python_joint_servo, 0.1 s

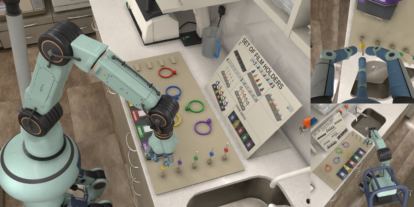R joints 39 11 103 8 59 -28, 343 -276 121, 0 1 -100, 97 -26 0, 20, tips 0 -21 145, 15 8 145, -14 8 145. Torso joints 225. Base. Camera 145 -868 1086, 19 65 -74, 96 -29 -1
arm.servo_j([0.684, 0.187, 1.799, 0.131, 1.030, -0.486])
arm.gripper.move(0.020)
arm.move_thumb(0.000, -0.021, 0.145)
arm.move_index(0.015, 0.008, 0.145)
arm.move_middle(-0.014, 0.008, 0.145)
torso.move(0.225)
base.move(0.000, 0.000, 0.000)

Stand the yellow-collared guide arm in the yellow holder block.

arm.servo_j([0.682, 0.201, 1.813, 0.133, 1.000, -0.488])
arm.gripper.move(0.023)
arm.move_thumb(0.000, -0.021, 0.146)
arm.move_index(0.018, 0.010, 0.146)
arm.move_middle(-0.018, 0.010, 0.146)
